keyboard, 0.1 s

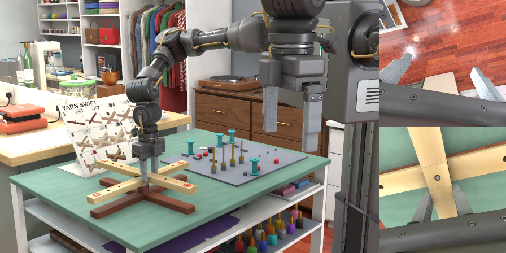R -139 517 1419, 0 100 0, 64 0 77, 35. L 149 179 674, 0 100 0, 30 0 -95, 110. Base. Camera 600, 0 24 97, 100 1 0

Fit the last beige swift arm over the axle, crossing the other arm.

R> f2 x35
